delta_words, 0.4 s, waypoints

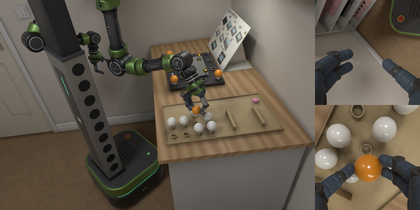R 94 696 853, 0 100 0, -70 0 71, 37, tips 0 -28 145, 12 26 146, -12 28 147. L -452 752 1447, 30 92 25, -70 39 -60, 46, tips 0 32 145, 12 -31 147, -12 -30 147. Base. Camera 1594, -7 61 79, 99 12 0

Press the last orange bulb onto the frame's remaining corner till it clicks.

R right 26 up 37 away 110 ccw 12 close 15t500504499i500497499m500496499 L right 0 open 1t500501500i500500500m500500500 B500500500
